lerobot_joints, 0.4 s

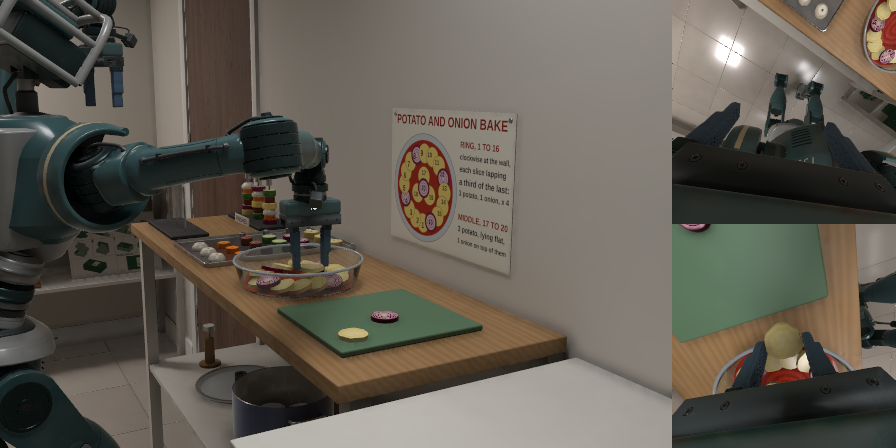R joints 119 67 -121 110 -81 83 -28, 416 -334 85, -1 -1 -100, -93 38 1, 47. L joints 157 39 -100 108 -31 105 -108, 252 142 388, 0 0 -100, 0 -100 0, 110. Torso joints 376. Base. Camera -504 -1318 420, 70 69 -19, 70 -71 0
{"right_j1.pos": 119.0, "right_j2.pos": 66.6, "right_j3.pos": -121.0, "right_j4.pos": 110.0, "right_j5.pos": -81.0, "right_j6.pos": 83.3, "right_j7.pos": -28.1, "right_grip.pos": 43, "left_j1.pos": 156.7, "left_j2.pos": 39.2, "left_j3.pos": -100.5, "left_j4.pos": 107.7, "left_j5.pos": -30.8, "left_j6.pos": 105.0, "left_j7.pos": -108.0, "left_grip.pos": 100, "t1.pos": 376.4, "forward.pos": 0.0, "left.pos": 0.0, "turn_left.pos": 0.0}

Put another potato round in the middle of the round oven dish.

{"right_j1.pos": 112.3, "right_j2.pos": 49.1, "right_j3.pos": -115.6, "right_j4.pos": 102.7, "right_j5.pos": -77.3, "right_j6.pos": 79.3, "right_j7.pos": -32.1, "right_grip.pos": 41, "left_j1.pos": 156.7, "left_j2.pos": 39.3, "left_j3.pos": -100.5, "left_j4.pos": 107.7, "left_j5.pos": -30.8, "left_j6.pos": 104.9, "left_j7.pos": -108.0, "left_grip.pos": 100, "t1.pos": 376.5, "forward.pos": -0.1, "left.pos": -0.1, "turn_left.pos": 0.0}
